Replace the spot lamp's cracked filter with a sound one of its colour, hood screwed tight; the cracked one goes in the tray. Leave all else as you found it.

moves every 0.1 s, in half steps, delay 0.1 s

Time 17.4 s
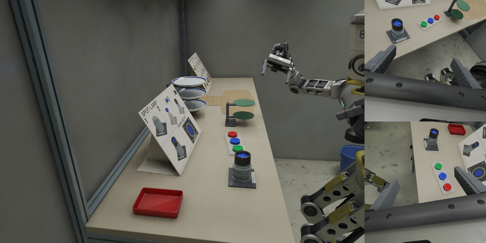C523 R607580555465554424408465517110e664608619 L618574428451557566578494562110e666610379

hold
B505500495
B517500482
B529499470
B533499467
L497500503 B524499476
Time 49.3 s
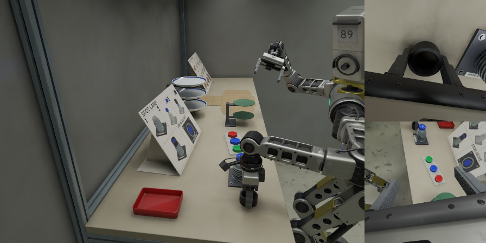C523 R601580567458554427410465525110e663608626 L548650424500600500519500598063e613599392

hold
hold
hold
L500482500500504500500
L501462501501508501500
L499444504504512507500
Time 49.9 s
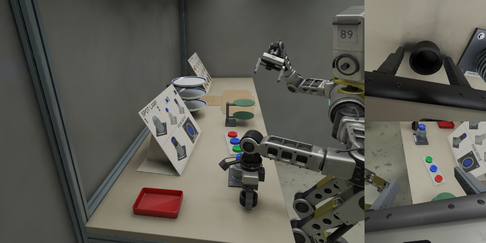C523 R601580567458554427410465525110e663608626 L548648424500600501521499598080e613599392

L496432507509514514497
L496428513513516521500
L498432517515516525500
L496438524516516526500
L495444531516516526497
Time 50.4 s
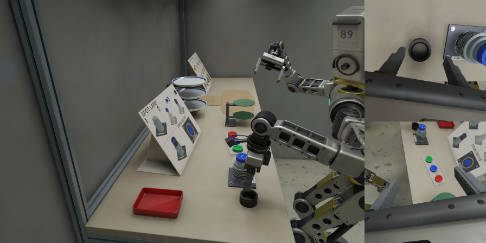C523 R601580568458554427410465525110e663608626 L548630427484598512535494594077e617599391

L497452541515516528500e517512497
L500460555513516529500e514514497
L503470569511516529500
L505482582511518529497
L504492589511518529500
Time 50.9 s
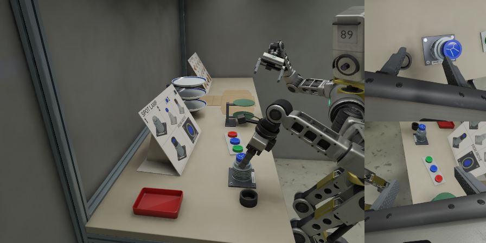C523 R601580567458554427410465525110e663608626 L548619442462588527550495586071e622601389

L505502588509514525500
L504510565508510518500
L504516537503506511500
L500512514
hold
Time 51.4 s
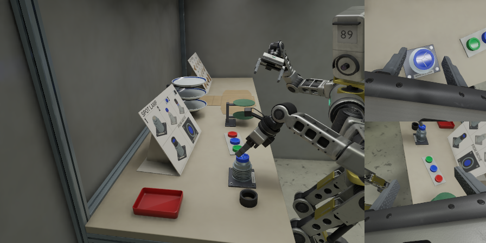C523 R601580567458554427410465525110e663608626 L549621458451579536559500581071e623601389

hold
hold
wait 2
L501508499501500501497
L501516499501500501494
L500524500
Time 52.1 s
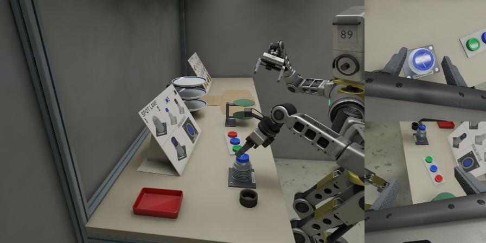C523 R601580568458554427410465525110e663608626 L549622458450579537559500581068e623601389

L499528501
L500526500e504508501
L500518500
L500508500
hold
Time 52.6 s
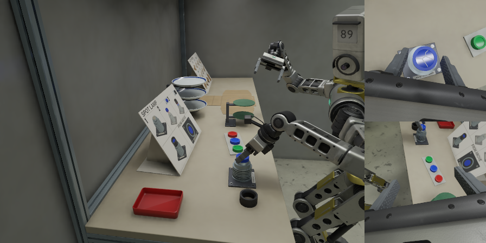C523 R601580567458554427410465525110e663608626 L549628458450578537559499581065e625603388

hold
L500500500500500500460
L500500500500500500460
L500500500500500500460
L500500500500500500490
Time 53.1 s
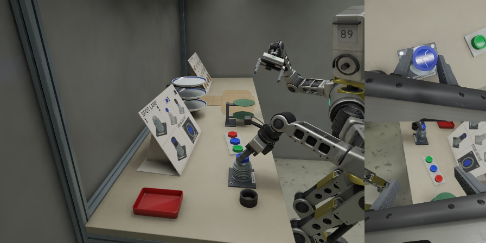C523 R601580568458554427410465525110e663608626 L549628458450578537559499581046e625603388

L500500500500500500490
L500500500500500500490
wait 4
L497484497
L490470493499498499500
L466466481499492499500
L438472469500484497500
L417486457500480497500
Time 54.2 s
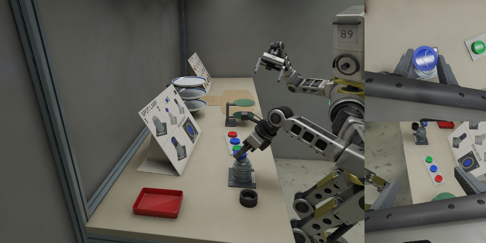C523 R601580568458554427410465525110e663608626 L544623456450579535556499583046e622602389

L405498451499476499500
L403506449499474499500
L400508449497474500500
L401512447497476500500
L403516449499476501500
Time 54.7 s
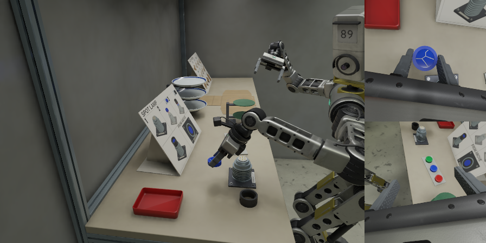C523 R601580567458554427410465525110e663608626 L518623443445581522537499593046e609598394

L403522449499476501500
L404524450500476503500
L404528450499476504500
L407532450499476504500
L413538453499476504500e446496554
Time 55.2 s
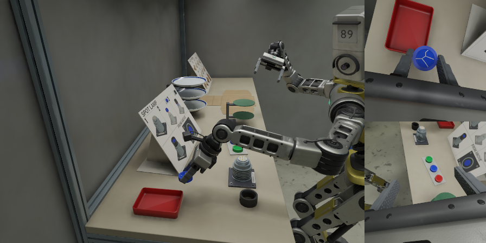C523 R601580567458554427410465525110e663608626 L493629430441580510516499599046e595597404

L423542459499480504500
L446534470499486504500
L471530484500492503500
L488516492
hold
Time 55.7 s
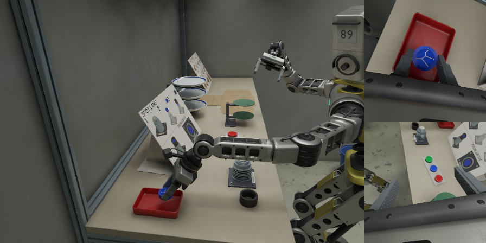C523 R601580568458554427410465525110e663608626 L478638422439579502502499600046e584597416

hold
hold
L503514500
L508528500500498500500
L508540500
L507542498
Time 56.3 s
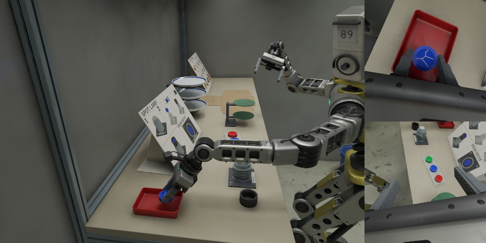C523 R601580568458554427410465525110e663608626 L479641422439579502502499600046e584599415

L504534498
L501520499499500499510
hold
hold
hold
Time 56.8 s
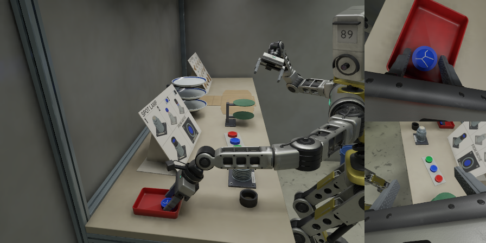C523 R601580568458554427410465525110e663608626 L480648422439579501502500600056e585601414

L500484500
L501466501
L507446510
L515436522500502500500
L531444549499508499500
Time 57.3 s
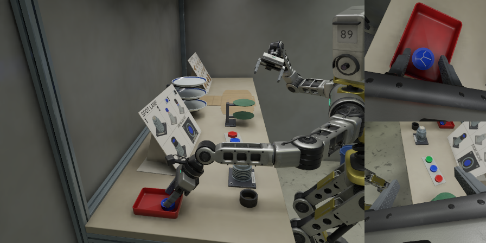C523 R601580567458554427410465525110e663608626 L480642423439579501502500600056e585599414

L548462571498512496503
L559476583498514496500
L562486589498514496500
L564490592500514494500
L565492595500516494500
